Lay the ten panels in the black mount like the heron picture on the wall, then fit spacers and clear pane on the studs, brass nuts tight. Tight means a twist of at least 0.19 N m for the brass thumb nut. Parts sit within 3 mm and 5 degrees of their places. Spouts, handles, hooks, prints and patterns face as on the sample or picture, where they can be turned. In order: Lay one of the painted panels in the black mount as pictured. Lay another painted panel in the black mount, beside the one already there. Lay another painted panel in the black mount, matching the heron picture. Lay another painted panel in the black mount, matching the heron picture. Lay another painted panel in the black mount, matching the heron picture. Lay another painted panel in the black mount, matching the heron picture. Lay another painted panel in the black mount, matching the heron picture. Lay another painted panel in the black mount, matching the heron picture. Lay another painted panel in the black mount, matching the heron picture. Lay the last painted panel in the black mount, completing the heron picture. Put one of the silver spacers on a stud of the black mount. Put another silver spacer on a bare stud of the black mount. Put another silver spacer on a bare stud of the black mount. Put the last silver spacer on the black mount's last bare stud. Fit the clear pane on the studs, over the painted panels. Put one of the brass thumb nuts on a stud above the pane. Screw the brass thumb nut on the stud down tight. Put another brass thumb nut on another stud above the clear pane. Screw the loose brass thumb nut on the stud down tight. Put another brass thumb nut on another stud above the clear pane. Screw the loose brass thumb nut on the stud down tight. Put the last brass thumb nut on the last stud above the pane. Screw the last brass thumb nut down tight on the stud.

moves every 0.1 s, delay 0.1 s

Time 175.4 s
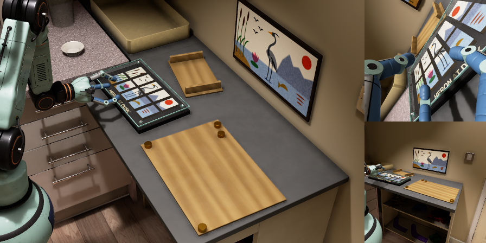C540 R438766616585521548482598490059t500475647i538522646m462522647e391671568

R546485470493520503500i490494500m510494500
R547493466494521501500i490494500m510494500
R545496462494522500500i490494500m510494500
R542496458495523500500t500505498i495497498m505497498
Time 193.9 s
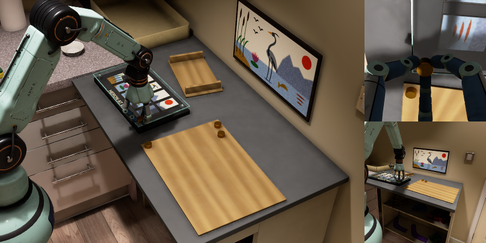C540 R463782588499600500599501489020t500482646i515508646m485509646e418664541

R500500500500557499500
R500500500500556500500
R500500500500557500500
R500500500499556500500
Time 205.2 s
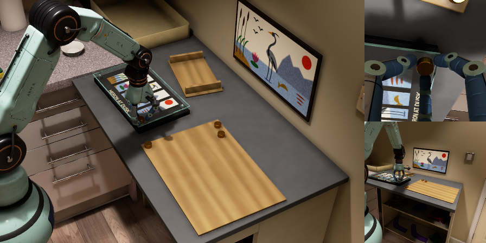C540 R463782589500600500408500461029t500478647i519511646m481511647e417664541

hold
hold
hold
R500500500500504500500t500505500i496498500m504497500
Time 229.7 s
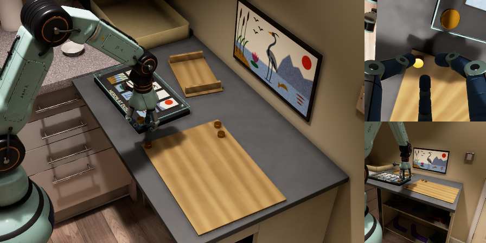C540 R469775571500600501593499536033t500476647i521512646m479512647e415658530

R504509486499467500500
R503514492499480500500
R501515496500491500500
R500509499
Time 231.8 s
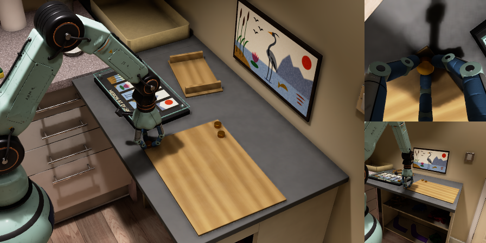C540 R471789565500600500564500577023t500481647i516509647m483510647e422662532

Rt500511496i492496495m511494495
hold
Ri492495496m510493496
Rt500508497m509493496
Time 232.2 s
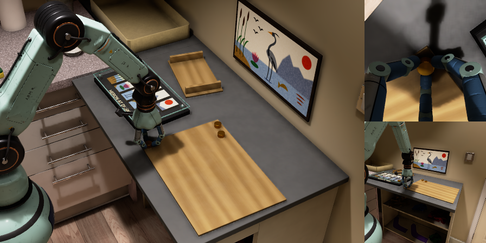C540 R471789565500600500564500577020t500483647i516509646m484511646e422663532

hold
hold
R500492500
R500483501499498500500
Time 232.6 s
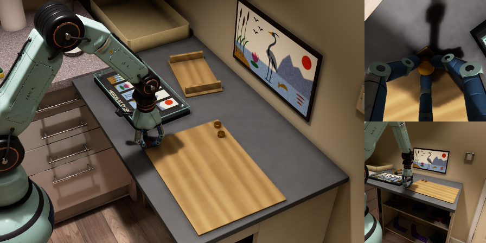C540 R471789565500600500564500577020t500483647i516509646m485510647e422663532

R496472508499492500500
R491466517500483501500
R485475528500472501500
R480490537500464500500t500509496i490495495m510492495
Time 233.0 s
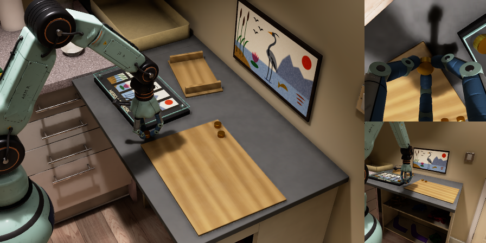C540 R469778568500600500554500584020t500483647i516509646m485510647e416658530

R478499540500460500500t500510496i489494495m511491494
R478500540500460501500t500511495i488494494m512490493
R478500540501460501500
R478501540501459500500
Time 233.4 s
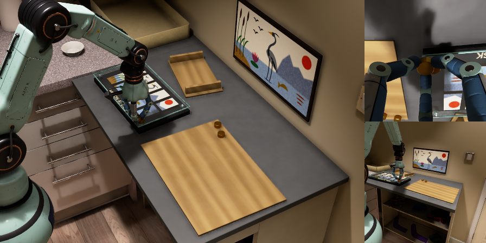C540 R458775587500600499491501600019t500483647i515509646m484510647e412660539

R478500540501460500500
R478500540501460501500
R478500540500459501500
R478500541500459500500
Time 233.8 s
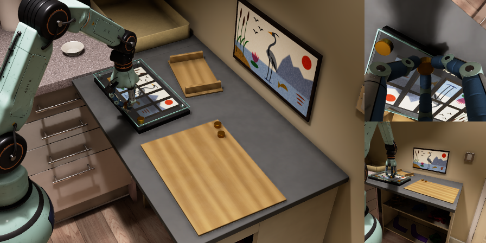C540 R450775603500600499441501581019t500483647i515509646m484510647e410662545

R478500541501460500500
R478501540501460501500
R478500540501459501500
R478500540501459500500
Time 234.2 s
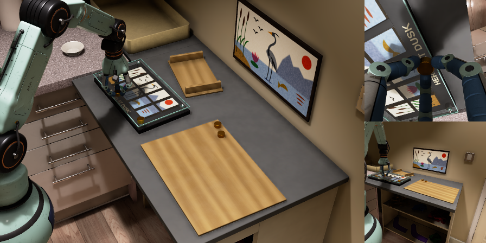C540 R440775621500600499405501532019t500483647i515509646m484510647e408667555

R478500540501460500500
R478500540501460501500
R478500541501459501500
R478501540501459500500
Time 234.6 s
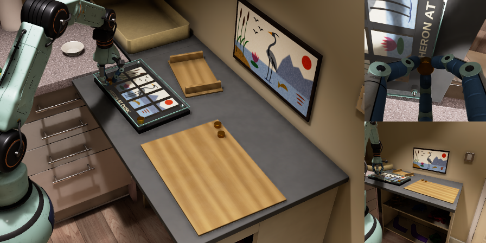C540 R429775641500600500407500464019t500483647i515509646m484510647e404676568

R479501538501461500500
R482502534500466500500
R487505525500475500500
R492508514501486500500
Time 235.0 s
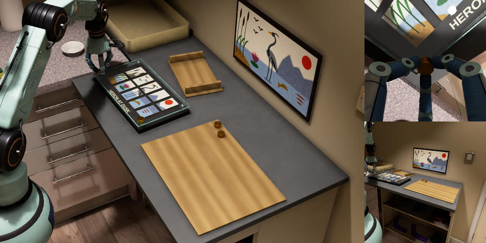C540 R421776655500600500435500424019t500483647i515509646m484510647e401684576

R497506505501494500500
hold
Rt500508497i492495497m509494496
hold
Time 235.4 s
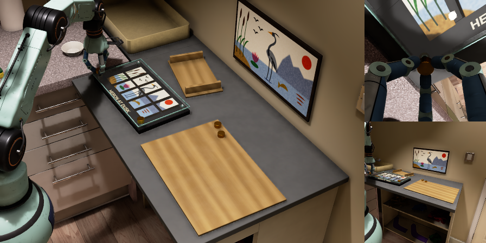C540 R419778659500600500446500416019t500483647i515509646m484510647e400687579

Ri492495496
R500502501
R501504501500500501500
R501506501
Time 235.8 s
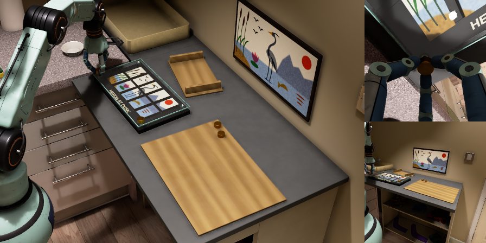C540 R419778659500600500446501416020t500483647i515509646m484510647e400688579

R500506500
R500505500
R500505500
R500500500t500509496i490495495m510492495
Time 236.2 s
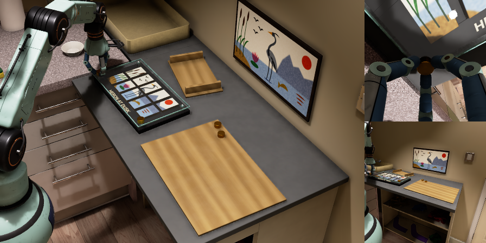C540 R420781659500600500446500416020t500483647i515509646m484510647e400689580

Rt500510495i489494495m511491494
hold
hold
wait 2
R500500500500502500500t500509496i490495495m511492494
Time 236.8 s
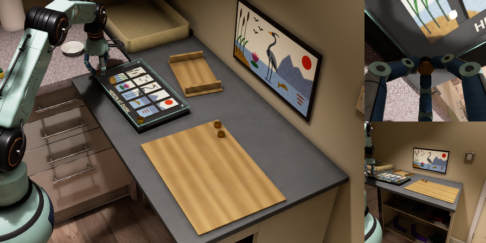C540 R420781659500600500446500416019t500483647i515509646m484510647e400689580

R500501500500512500500t500507497i492496496m509493495
R500502500500524500500
R500502500500538500500
R500501500500550499500t500509496i490495495m509492495
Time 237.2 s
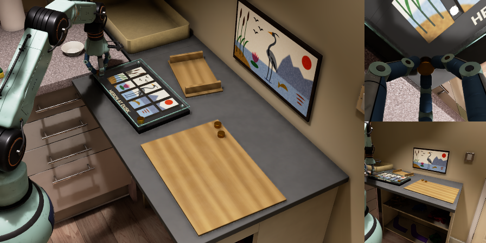C540 R420781659499600501432500427020t500483647i516509646m485510647e400689580

R500501500499555499500t500510496i489494495m510491495
R500502500499557500500i487494494m512490494
R500502500500557500500
R500501500500556500500t500511495
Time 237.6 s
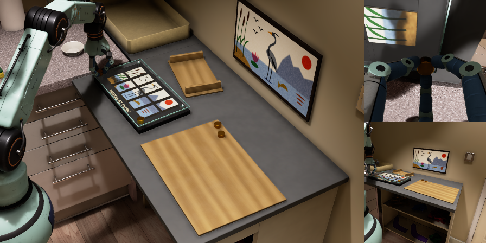C540 R420781659500600500400500498019t500483647i516509646m485510647e400689580

R500501500500556500500
R500502500500557500500
R500502500499556500500
R500502501499556500500
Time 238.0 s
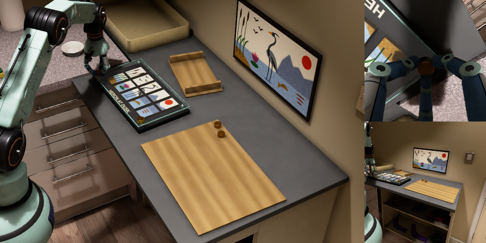C540 R419781659500600501440500580019t500483647i516509646m485510647e400689580

R500502501500557499500
R500501500500557499500
R500502501500556500500
R501502501500556500500
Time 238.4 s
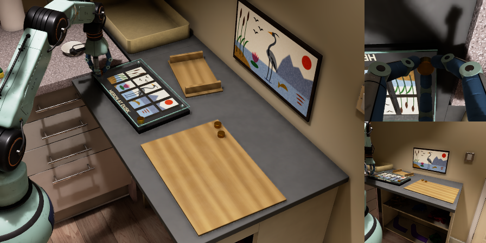C540 R419781659501600500520500598019t500483647i516509646m485510647e400689580

R501501500500557500500
R501502500500556500500
R501502500500556500500
R501502500500556500500
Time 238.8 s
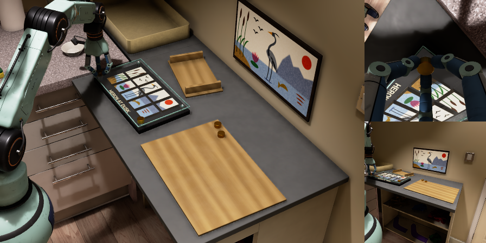C540 R419781659500600500587500549019t500483647i516509646m485510647e400689580

R501502500500557499500
R501502500499557499500i487495494m511490493
R501502500500556500500
R501502500500557500500
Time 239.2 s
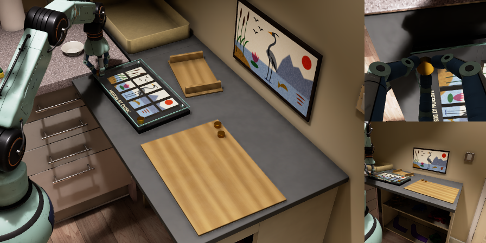C540 R419781659500600500597500477019t500483647i515509646m485510647e400689580

R501502500500557500500
R501502500499557500500
R500502499499556499500
R500502499500552499500
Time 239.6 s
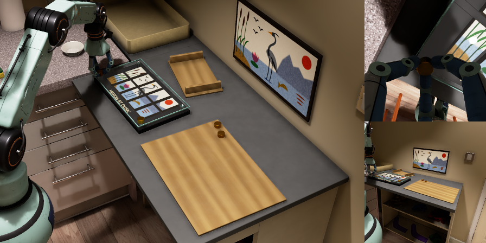C540 R419781659499600500537500407019t500483647i515509646m484509647e400689580

R500502499500533500500
R500501500500512500500
hold
hold
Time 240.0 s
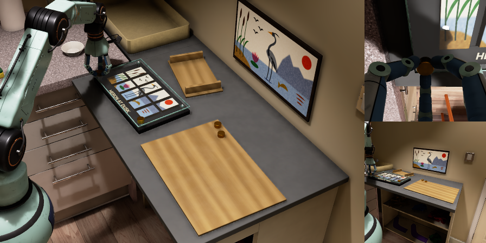C540 R419781659500600500498500400019t500483647i515509646m485509647e400689580

R500502500500496500500t500508497i491496496m509493496
R500502500500490500500t500503499i497498499m503497499
R500502499499480500500t500499500i501500500m499501500
R500502500499470500500t500497500i503501500m498502500
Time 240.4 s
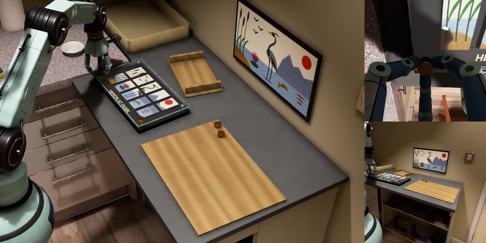C540 R420781659500600500508500400020t500482647i515509646m484509647e400689580

R500502500500458500500t500496500i504502500m497502500
R500501500500448501500
R500499500500443501500i501501500
R500500500500443501500t500499499
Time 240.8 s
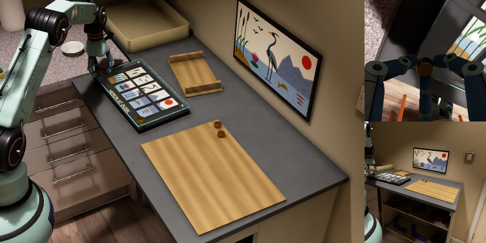C540 R419782659500600499568500427028t500478647i519511646m481511647e400690580

R500500500500444500500
R500500500501443500500i501500500
R500500500500443501500
R500500500500443501500
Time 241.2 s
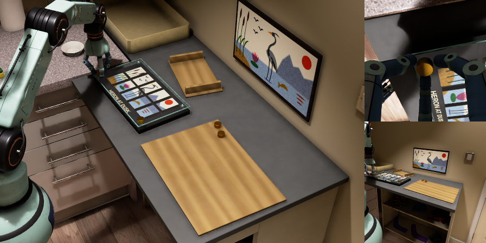C540 R419782659500600500600500492029t500477646i519511646m480511647e400689580

R500500500500444501500
R500500499500443500500
R500500500500444500500
R500500500500443501500
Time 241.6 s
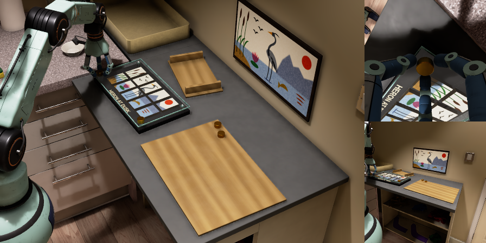C540 R420782659500600499571500570029t500477646i520511646m480511647e400689580

R500500500500443501500
R500500500501443500500
R500500500501444500500
R500500500500444500500
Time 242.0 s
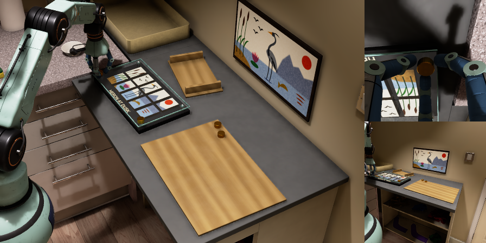C540 R419781659501600501484499599029t500477646i520511646m480511647e400689580

R500500500499443500500
R500500500500443501500
R500500500500444501500
R500500500500443500500
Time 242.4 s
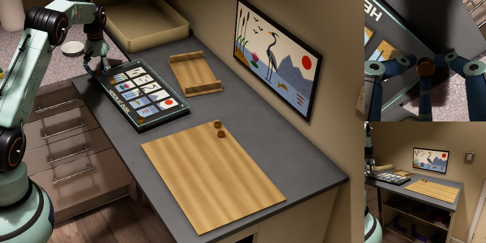C540 R419782659500600500415500553029t500477646i520511646m480511647e400689580

R500500500500443500500
R500500500500443500500
R500500500500443500500
R500500500501444501500
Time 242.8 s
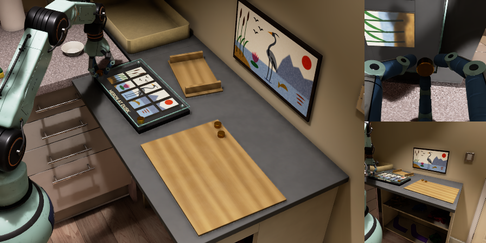C540 R419781659500600500402500481029t500477646i520511646m480511647e400689580

R500500500501444501500
R500500500500448500500
R500500500500467500500
R500500500500489500500
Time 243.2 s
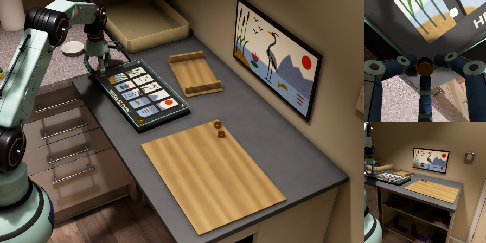C540 R419782659500600500453500412029t500477646i520511646m480511647e400689580

R500500500500498500500
hold
hold
R500499501500504500500t500504500i496498500m505497499
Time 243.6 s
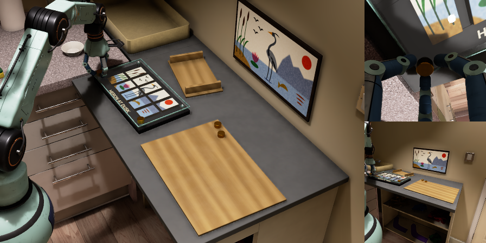C540 R419782659500600500457500410029t500477646i520511646m480511647e400689580

R500499501500510500500
R500499500500519500500t500504500m505497499
R500500500500529500500t500504500i496498500m500499500
R500500500500542500500t500501500i499500500m501499500
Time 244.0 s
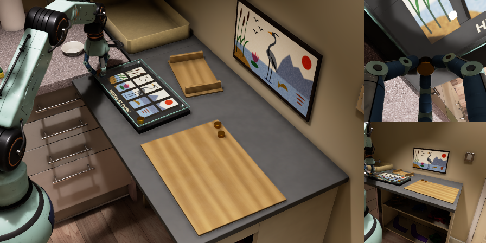C540 R419781659500600500444500417023t500481646i517510647m484510647e400689580

R500500500500552499500t500504498i494497497m506496497
R500500500500556499500t500507497i490495495m510493495
R500500500500557500500t500509495i487493493m513492493
R500500500500557500500t500509496
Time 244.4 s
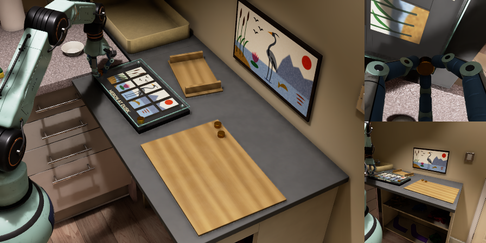C540 R419781659500600501403500475021t500482646i516509646m485509646e400689580

R500500500499556500500i488494494m511493494
R500500500499557500500
R500500500500556500500
R500500500500556499500
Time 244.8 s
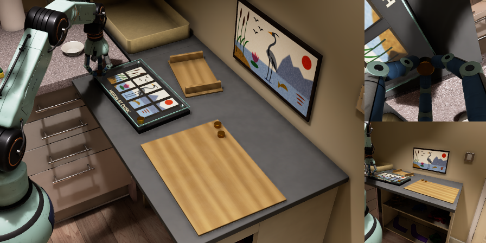C540 R419781659500600500424500565020t500482646i516509646m485509646e400689580

R500500500500557499500
R500500500500557500500
R500500500500556500500
R500500500500557500500
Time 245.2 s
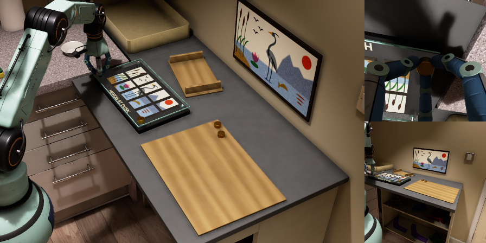C540 R419781659501600500488500599020t500482646i516509646m485509646e400689580

R500500500500557500500
R500500500500556500500
R500500500500556500500
R500500501500557499500
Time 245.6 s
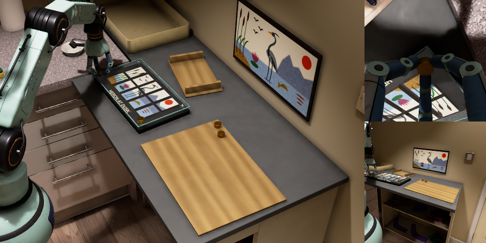C540 R419781659500600500574500567020t500482646i516509646m485509646e400689580

R500500501500557499500
R500500500500557500500
R500500500500557500500
R500500500500557500500
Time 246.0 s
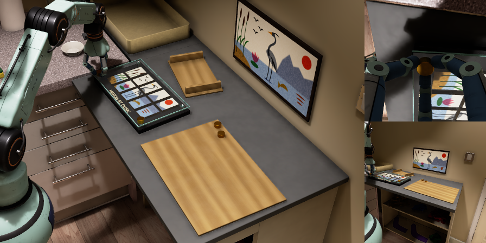C540 R419782659500600500599500488020t500482646i516509646m485509646e400689580

R500500500500557500500
R500500501500557500500
R500500501499557499500
R500500500499557499500
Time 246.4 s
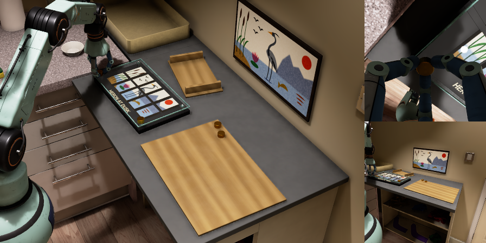C540 R419782659499600500565501424020t500482646i515509646m485509646e400689580

R500500500500553499500
R500500500500533500500
R500500500500512500500
Rt500507497i491496496m510494495
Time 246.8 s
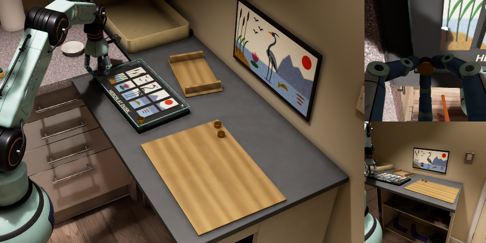C540 R419782659499600500499500400020t500482646i515509646m485509646e400689580

Rt500505498i492497497m508495496
R500500500500499500500t500504498i494498498m506496497
R500500500500496500500t500501499i498499499m502499499
R500500500500491500500t500499500i501500500m499500500
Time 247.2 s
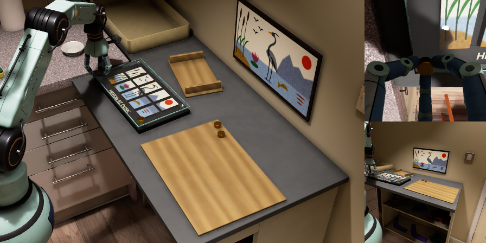C540 R419782659500600500499500400020t500482646i516509646m484509646e400689580

R500500500500481500500t500497500i503501500m498502500
R500500500500471500500
R500500500500459501500
R500500500500448501500m499501500
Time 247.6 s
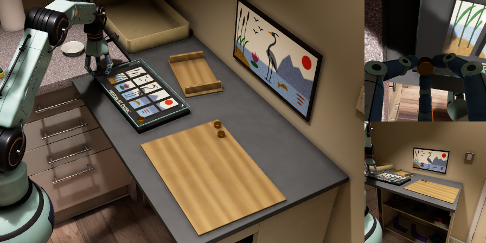C540 R419782659500600500534500406026t500479646i518510646m483510646e400690580

R500500500500445500500t500499500m498501500
R500500500500444500500
R500500500500443501500i501501500m499500500
R500500500500444501500
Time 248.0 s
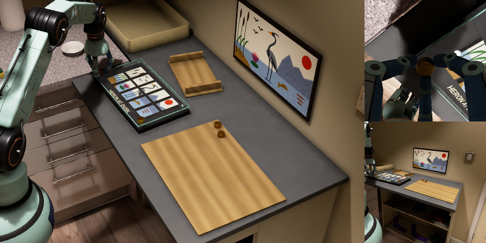C540 R419781659500600499588500452028t500478646i519511646m481511646e400690580

R500500500500444501500
R500500500500443500500
R500501500501444500500
R500500500500444501500
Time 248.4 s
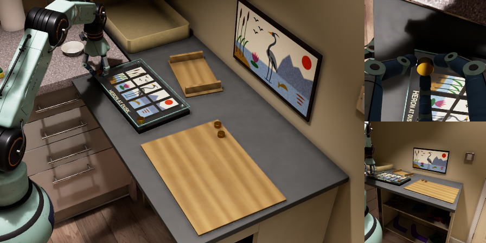C540 R419782659501600500590500544029t500478646i520511646m481511646e400689580

R500500500500444501500
R500500500500443500500
R500500500500443500500
R500500500500444501500
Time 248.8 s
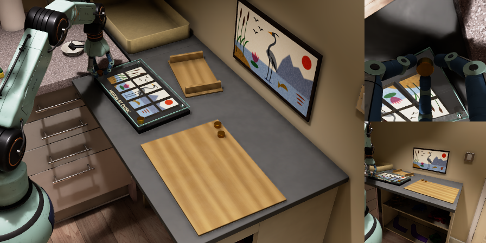C540 R419782659501600500536500593029t500478646i520511646m481511646e400689580

R500500500500444501500
R501500500500444500500
R500500500500443500500
R500500500500443501500
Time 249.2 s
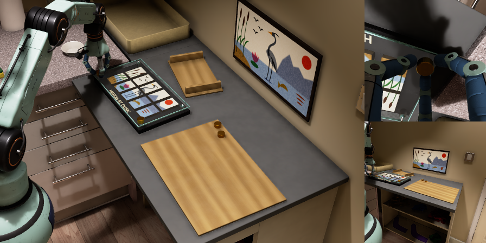C540 R419782659501600500445500583029t500478646i520511646m481511646e400689580

R500500500500443501500
R500500500501443500500
R500500500501444500500
R500499500500444500500
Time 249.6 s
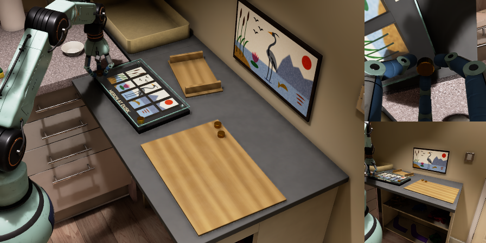C540 R419782659500600500403500523029t500478646i520511646m481511646e400689580

R500500500500444500500
R500500500500444500500
R500500500500443501500
R500500500500447501500
